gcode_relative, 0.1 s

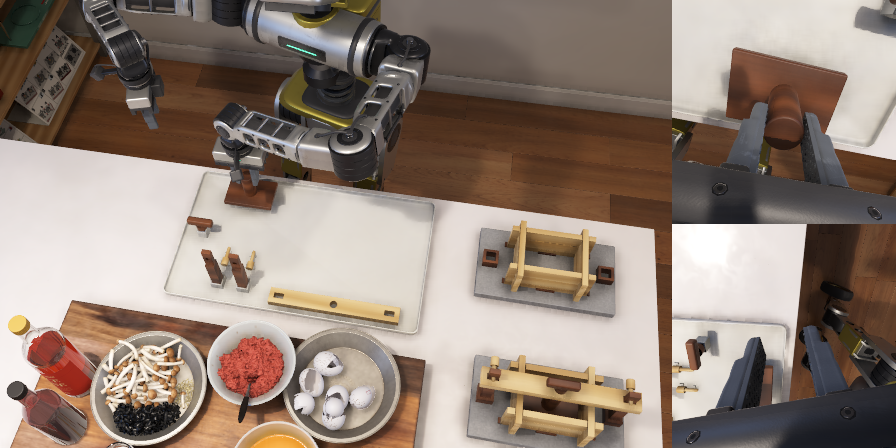R 351 -260 222, 0 0 -100, -84 -54 0, 34. L 341 -41 99, 0 0 -100, 28 -96 0, 29. Base. Camera 1036 612 1432, -44 -27 -86, -46 89 -4

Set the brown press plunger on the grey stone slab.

T2 G91 G1 X-0.6 Y3.3 Z23.0 A0.0 B0.0 C0.0 S18.7
